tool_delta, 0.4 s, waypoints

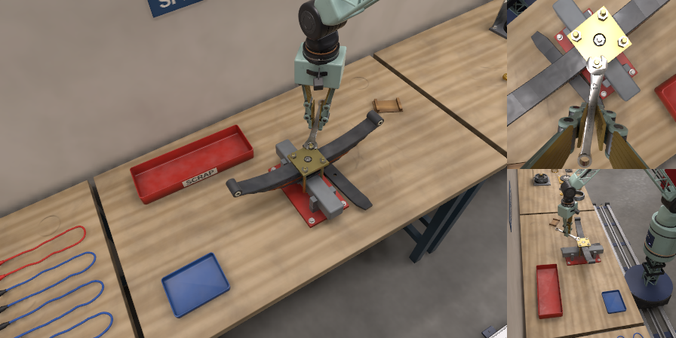R 119 793 779, 0 100 0, -95 0 30, 16. Base. Camera 960, -7 79 61, 100 9 0

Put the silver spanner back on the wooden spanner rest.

R486503497500500501484 B500500500
